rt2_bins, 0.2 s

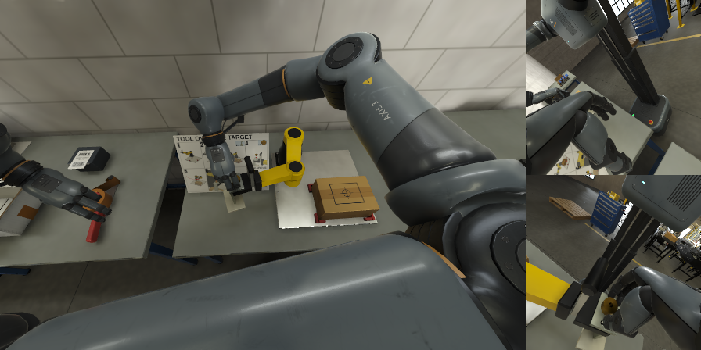R 429 14 325, 1 -12 -99, -100 3 -2, 26, tips 15 26 123, 26 70 124, 6 66 123, -14 42 56. L 397 423 353, -2 -1 -100, 51 86 -2, 77, tips 17 0 124, 28 -93 125, 6 -93 125, -13 -41 66. Base. Head -13 58. Camera 118 -14 825, 51 -12 -85, -22 -98 0

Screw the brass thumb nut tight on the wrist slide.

0 128 127 128 129 139 213 182 129 126 128 128 128 128 128 129 129 128 127 131 128 128 128 128 128 128 51 128 128 128 128 128 128 128 128 128 128 128 128 128 128 128 128 128
